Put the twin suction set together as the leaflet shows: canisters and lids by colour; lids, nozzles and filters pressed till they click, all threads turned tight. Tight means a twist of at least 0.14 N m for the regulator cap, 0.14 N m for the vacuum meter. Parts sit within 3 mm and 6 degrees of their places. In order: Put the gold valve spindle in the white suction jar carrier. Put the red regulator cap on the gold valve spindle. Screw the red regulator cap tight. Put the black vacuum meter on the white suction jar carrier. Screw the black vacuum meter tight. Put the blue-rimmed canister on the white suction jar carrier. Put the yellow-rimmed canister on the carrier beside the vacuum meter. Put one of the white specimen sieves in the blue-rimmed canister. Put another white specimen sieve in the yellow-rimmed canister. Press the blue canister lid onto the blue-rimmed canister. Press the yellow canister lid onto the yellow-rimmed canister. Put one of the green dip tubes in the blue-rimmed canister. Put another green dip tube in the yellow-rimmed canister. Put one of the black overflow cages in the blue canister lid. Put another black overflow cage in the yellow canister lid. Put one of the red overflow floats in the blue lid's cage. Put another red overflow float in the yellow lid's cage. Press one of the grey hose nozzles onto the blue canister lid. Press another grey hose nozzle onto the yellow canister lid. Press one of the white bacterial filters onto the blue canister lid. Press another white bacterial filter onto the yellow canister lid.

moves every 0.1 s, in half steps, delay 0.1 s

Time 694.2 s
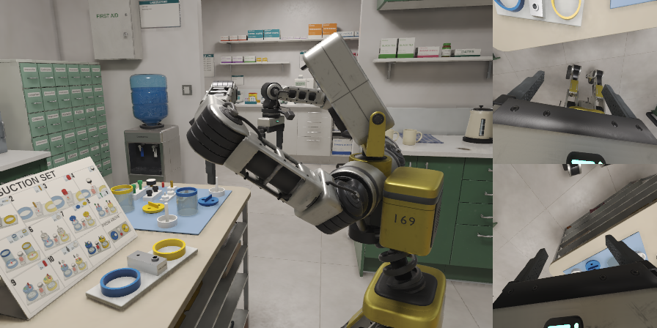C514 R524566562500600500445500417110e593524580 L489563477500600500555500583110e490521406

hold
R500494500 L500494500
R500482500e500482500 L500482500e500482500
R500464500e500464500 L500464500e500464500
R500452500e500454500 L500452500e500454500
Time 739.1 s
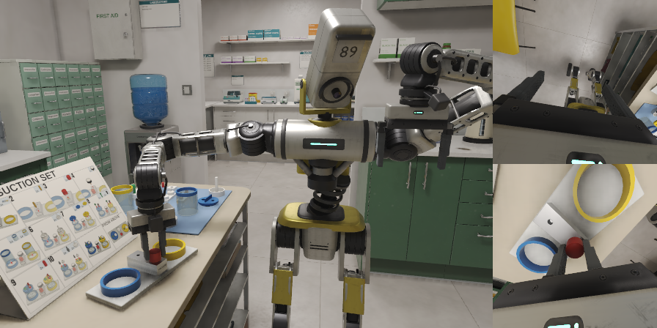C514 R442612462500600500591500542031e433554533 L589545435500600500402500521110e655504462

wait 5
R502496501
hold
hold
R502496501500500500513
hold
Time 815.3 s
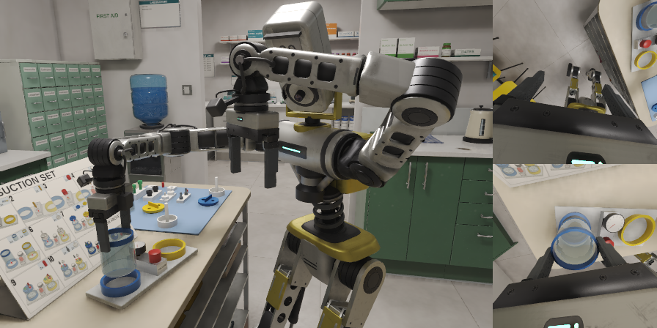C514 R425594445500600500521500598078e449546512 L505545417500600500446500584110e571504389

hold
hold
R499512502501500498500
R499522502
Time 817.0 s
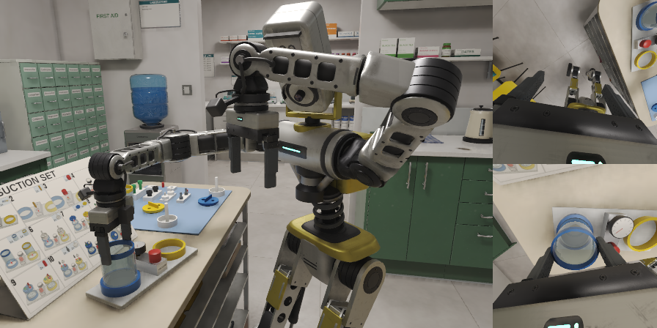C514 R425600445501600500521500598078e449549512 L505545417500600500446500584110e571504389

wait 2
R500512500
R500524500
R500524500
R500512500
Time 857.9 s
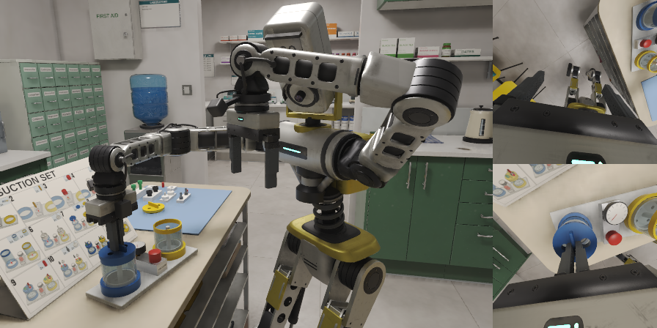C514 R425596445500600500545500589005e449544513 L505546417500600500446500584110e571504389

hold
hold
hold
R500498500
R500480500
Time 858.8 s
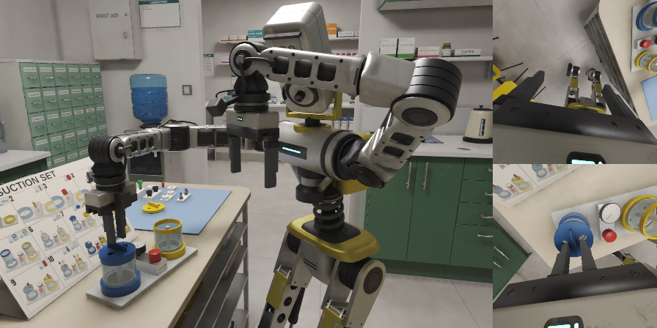C514 R425588450500600499546501589026e446540519 L505545417500600500446500584110e571504389

R487498602501506498500
R488510611501506498500
R488516611
R488518611500504500500
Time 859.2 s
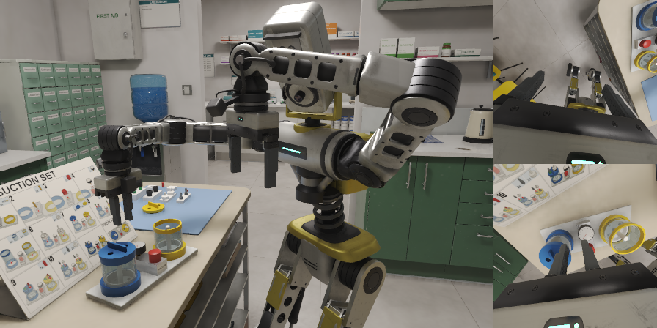C514 R422589470500600499549500587026e442542542 L505545417500600500446500584110e571504389

R488518611500506500500
R489518612503506499500
R489518612503506499500
R488518611501506498500e528500595
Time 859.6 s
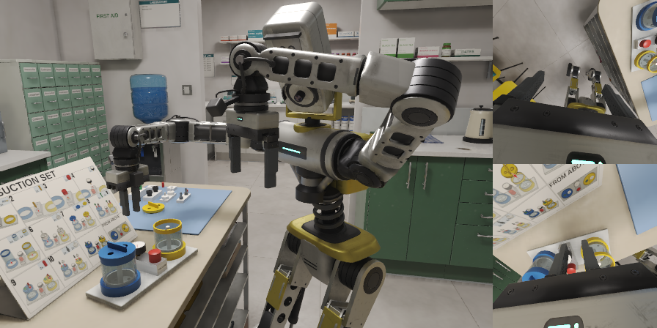C514 R419593496500600500553500585026e445544564 L505545417500600500446500584110e571504389

R488518611e532502588
R488516609500504500500e538506584
R488518611502506501500
R488518611502506501500
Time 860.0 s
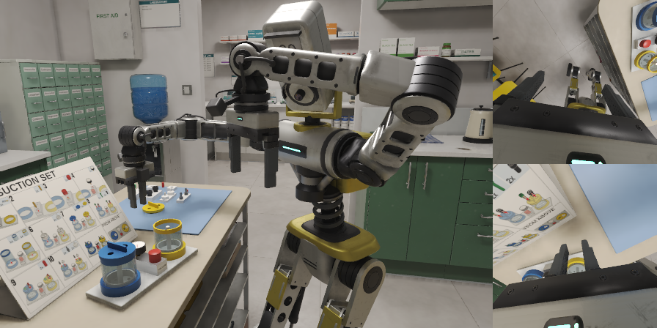C514 R417597520500600500556500583026e453545583 L505545417500600500446500584110e571504389

R488516609501506498500
R488516609501506498500
R488516611500506500500
R486516610
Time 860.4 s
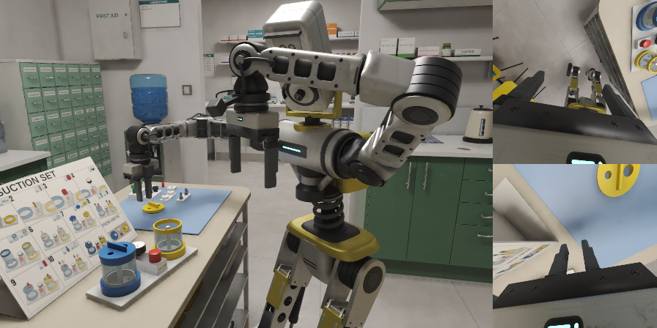C514 R414600544500600500560500580026e464546596 L505545417500600500446500584110e571504389

R487518609500504500500
R489524608500506500500
R489530603502506501500
R491538575
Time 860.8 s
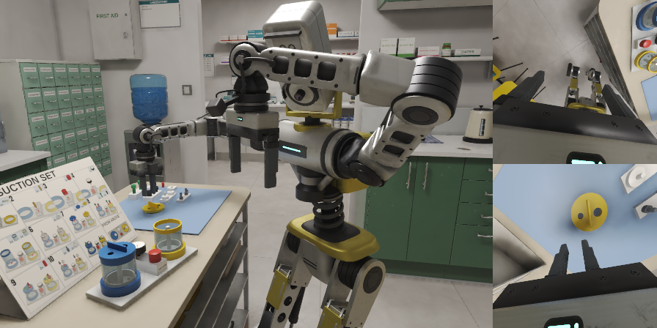C514 R412604564500600499562500578026e473546604 L505545417500600500446500584110e571504389

R495542544
R498530519500502500500
hold
hold
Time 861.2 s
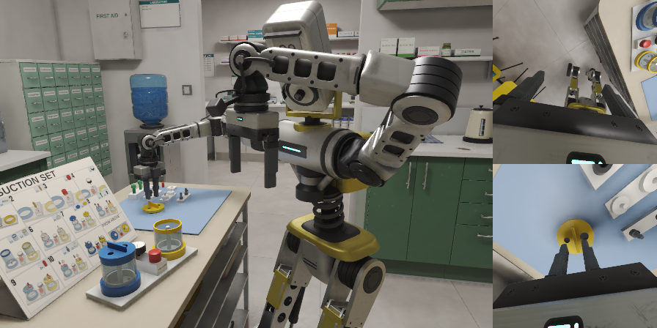C514 R411611573500600500563500577026e475546605 L505545417500600500446500584110e571504389

hold
hold
R501516498
R503532499
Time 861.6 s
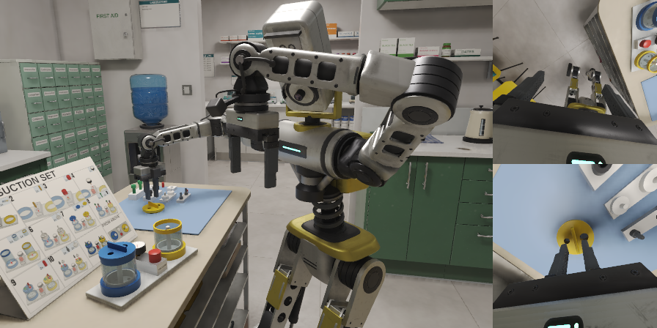C514 R411612573500600500563500577026e475546605 L505545417500600500446500584110e571504389

R503540499
R500536500
R500520500
hold
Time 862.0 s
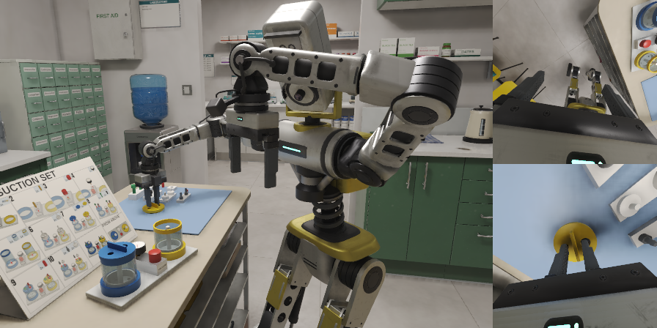C514 R411619573500600500563500577026e474547605 L505545417500600500446500584110e571504389

R501500498
R500500500500500500474
hold
R500500500
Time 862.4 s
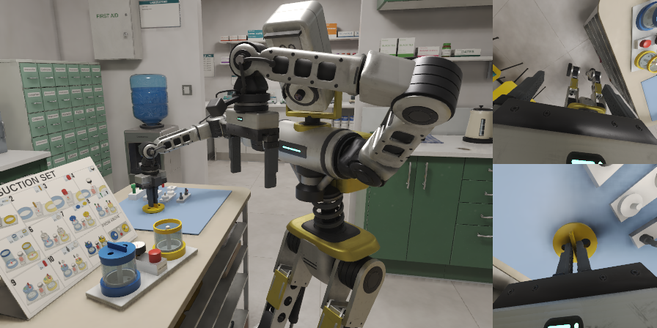C514 R412619573500600500564500577005e474547605 L505545417500600500446500584110e571504389

hold
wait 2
R500488500
R502474496
R508456477500498500500
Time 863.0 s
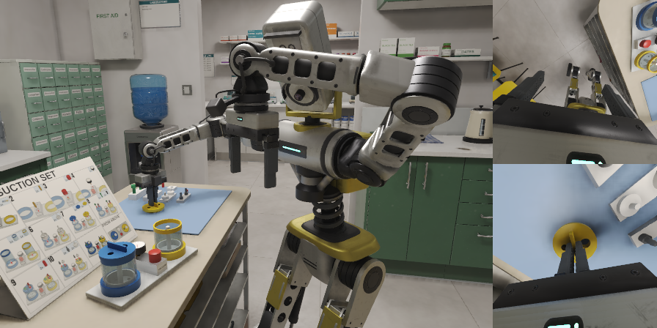C514 R412617572500600500563500577005e474547605 L505545417500600500446500584110e571504389

R517446455500496500500
R528448431500496500500
R533458416500494500500
R536468409501492498500
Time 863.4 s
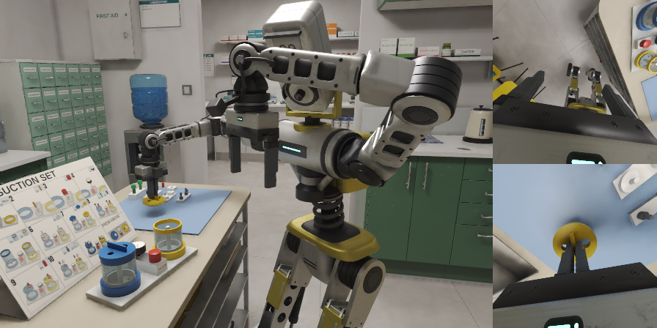C514 R418606557500600500560500580005e473546604 L505545417500600500446500584110e571504389

R535472406501494498500
R536472404500494500500
R538472405498494499500e461496466 Le500500500
R538474405498492499500e459494461
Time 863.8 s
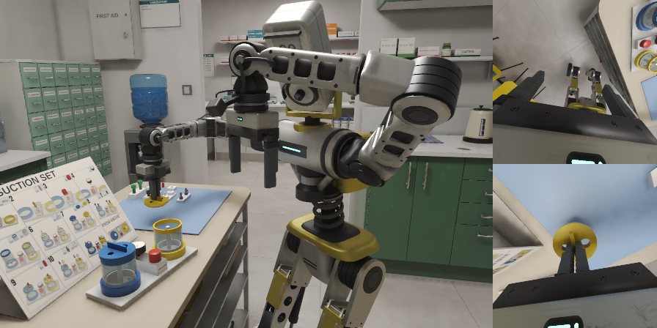C514 R425600539500600500557500582005e466547598 L505545417500600500446500584110e571504389

R538474405500492500500e456494453
R538474405500494500500e453494445
R536472404498494499500e453492440
R537472407498494499500e454490432
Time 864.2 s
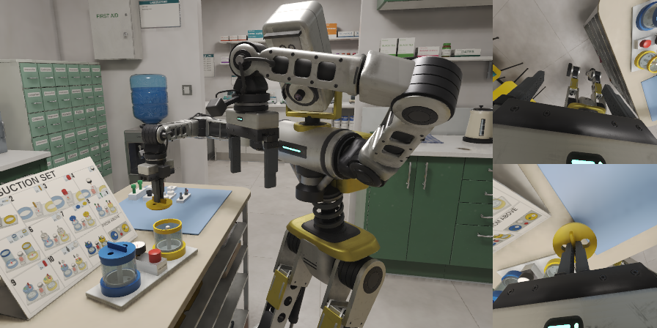C514 R434594516500600500552500585005e456545587 L505545417500600500446500584110e571504389

R537474407500494500500e456486429
R538476405500492500500
R538476405500492500500
R536484409498494499500
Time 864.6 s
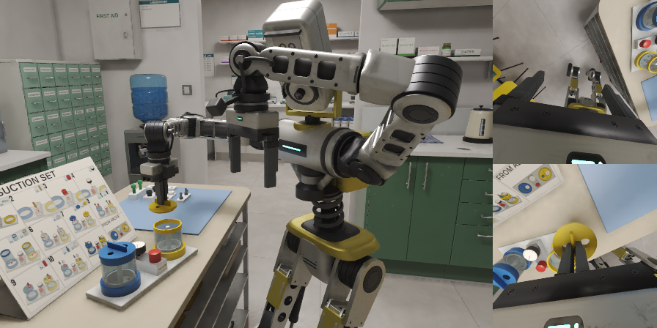C514 R442589496500600501548500588005e447542570 L505546417500600500446500584110e571503389

R533494416498494499500
R522514444
R511526472500498500500
R504522491
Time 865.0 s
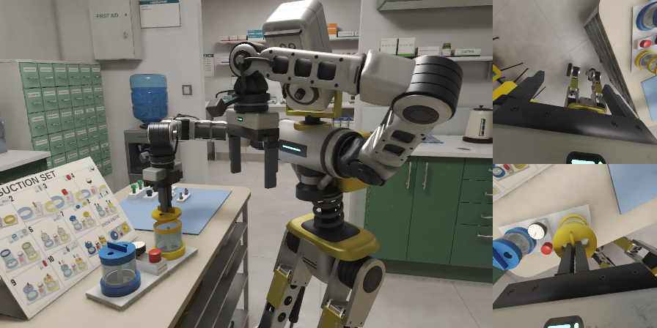C514 R446592486500600500546500589005e443543558 L505545417500600500446500584110e571503389

R501508498
hold
hold
R500502500
R500506500
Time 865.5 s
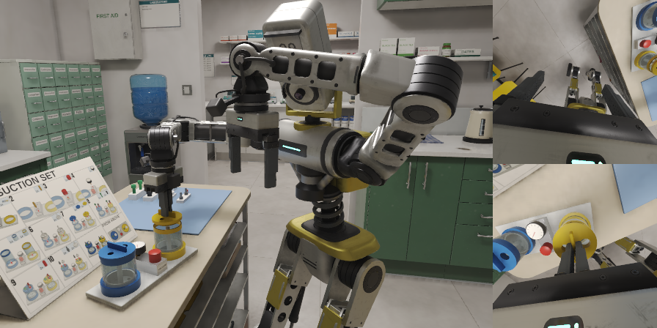C514 R446593486500600500545500589005e443544557 L505545417500600500446500584110e571503389

R500512500
R500514500
R500516500
R500518500
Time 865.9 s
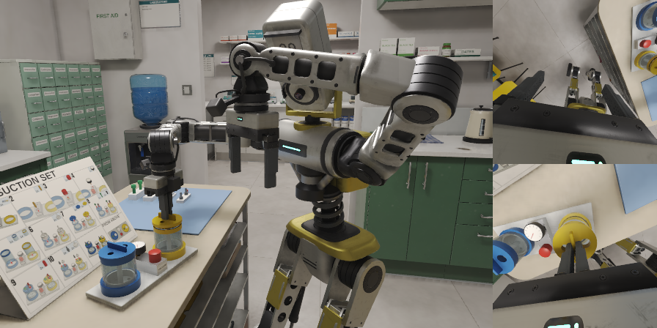C514 R446596485500600500545500589005e443545557 L505545417500600500446500584110e571503389

R500518500
R500522500
R500530500
R500536500
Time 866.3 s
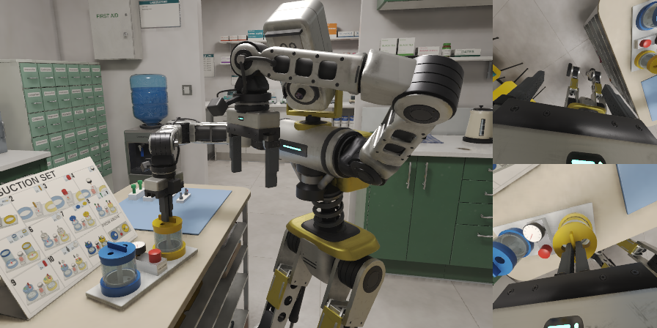C514 R446596485500600499545501589005e443545558 L506545417500600500446500584110e571503389

R500536500e499508502
Re500506500
hold
hold
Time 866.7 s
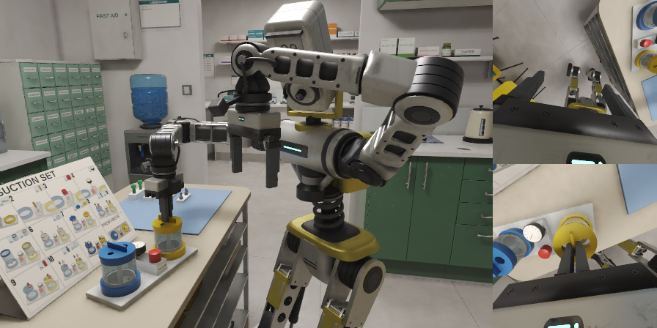C514 R446597485499600499545501589005e443545558 L506545417500600500446500584110e571504389

R500518500
R500504500
R500500500
R502500501500500500515
hold
